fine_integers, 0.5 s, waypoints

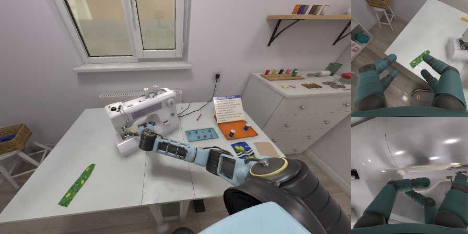R 641 -183 870, 86 -24 -45, 27 96 0, 49, tips 18 25 104, 19 90 117, -19 -4 126, -19 -30 131. L 474 291 1079, 64 5 -77, 9 -100 0, 51, tips 19 34 131, 19 -33 131, -19 -33 131, -19 33 131. Base. Head -34 40. Camera 123 -47 1373, 63 -43 -65, -57 -82 0
64069,-18330,87022,2852,20264,-1698,4948,1829,2472,10426,1857,9040,11685,-1857,-372,12553,-1857,-2994,13088,47368,29077,107926,-29255,-1269,-10627,5079,1896,3363,13090,1857,-3336,13090,-1857,-3331,13087,-1857,3339,13110,0,0,0,-6009,7007

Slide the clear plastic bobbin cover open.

63868,-18253,87070,2826,20268,-1694,4873,1827,2482,10411,1857,9256,11356,-1857,-409,12562,-1857,-2960,13159,47360,29083,107928,-29257,-1270,-10623,5073,1895,3402,13096,1857,-3406,13135,-1857,-3371,13115,-1857,3347,13126,-1,2,1,-6006,7007
